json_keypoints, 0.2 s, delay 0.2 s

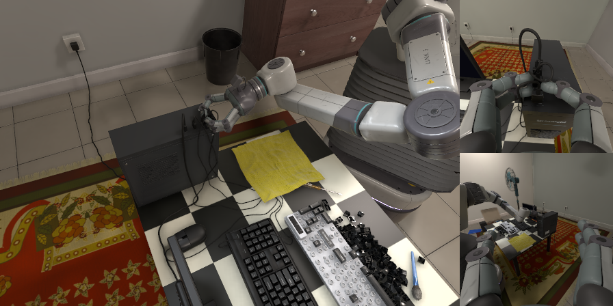R 650 -38 490, -28 96 -7, 96 28 3, 126, tips 0 -75 146, 12 74 147, -12 74 147. L 492 660 275, 46 82 -32, 87 -49 1, 10, tips 0 15 130, 12 -12 130, -12 -11 132. Camera 170 1085 839, 29 -53 -80, -84 -54 5
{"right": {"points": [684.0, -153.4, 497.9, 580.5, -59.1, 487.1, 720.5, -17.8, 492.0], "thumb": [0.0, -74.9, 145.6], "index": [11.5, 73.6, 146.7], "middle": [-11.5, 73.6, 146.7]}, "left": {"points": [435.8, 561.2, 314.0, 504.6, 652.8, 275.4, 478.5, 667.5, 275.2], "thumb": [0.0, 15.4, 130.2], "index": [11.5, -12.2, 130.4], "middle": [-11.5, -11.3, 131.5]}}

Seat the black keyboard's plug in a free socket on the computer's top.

{"right": {"points": [684.1, -153.2, 497.6, 580.6, -58.9, 486.9, 720.6, -17.6, 491.7]}, "left": {"points": [435.6, 561.2, 308.5, 499.7, 655.4, 269.5, 482.3, 665.1, 269.4], "thumb": [0.0, 4.8, 123.8], "index": [11.5, -4.7, 127.0], "middle": [-11.5, -3.1, 127.0]}}
